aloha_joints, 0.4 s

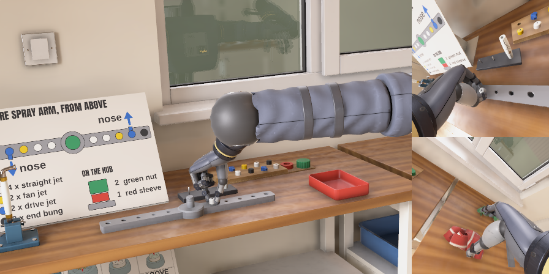R joints 88 40 -63 108 -118 98 -121, 558 -155 1052, 0 0 -100, 100 0 0, 96, tips 15 -12 123, 21 106 124, 4 106 125, -13 107 122, -28 104 102. L joints 79 86 -94 103 49 -60 73, 492 539 832, 0 0 -100, -75 -66 0, 4, tips 15 -34 124, 15 -61 125, 7 -45 62, -10 -43 56, -22 -42 51. Torso joints 615. Base. Camera -806 761 1314, 96 -16 -24, -18 -98 -6
[1.382, 1.500, -1.647, 1.799, 0.856, -1.047, 1.279, 0.04, 0.015, -0.034, 0.124, 0.015, -0.061, 0.125, 0.007, -0.045, 0.062, -0.010, -0.043, 0.056, -0.022, -0.042, 0.051, 1.529, 0.700, -1.096, 1.882, -2.059, 1.711, -2.120, 1.00, 0.015, -0.012, 0.123, 0.021, 0.106, 0.124, 0.004, 0.106, 0.125, -0.013, 0.107, 0.122, -0.028, 0.104, 0.102, 0.615, 0.000, 0.000, 0.000]

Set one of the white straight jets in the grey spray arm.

[1.381, 1.499, -1.649, 1.798, 0.856, -1.045, 1.281, 0.11, 0.015, -0.031, 0.124, 0.014, -0.066, 0.125, 0.007, -0.045, 0.062, -0.010, -0.044, 0.055, -0.021, -0.042, 0.051, 1.530, 0.699, -1.096, 1.881, -2.059, 1.711, -2.120, 1.00, 0.015, -0.012, 0.123, 0.021, 0.106, 0.124, 0.004, 0.106, 0.125, -0.013, 0.107, 0.122, -0.028, 0.104, 0.102, 0.615, 0.000, 0.000, -0.001]
